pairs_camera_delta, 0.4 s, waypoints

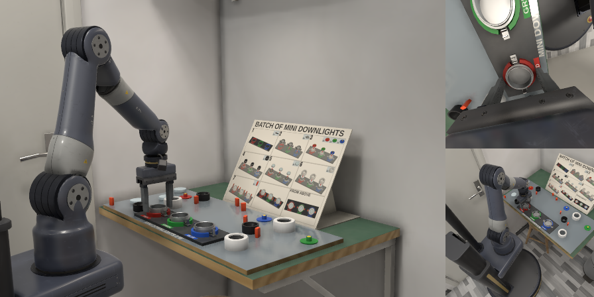R -193 169 1550, 3 99 16, -80 12 -59, 69. Base. Camera 453, -3 -99 -16

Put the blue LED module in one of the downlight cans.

position x=+52 y=-28 z=-15 rotation rx=+0.1 ry=+0.0 rz=+0.0 grip=-39 | base forward=+0 left=+0 turn_left=+0.0
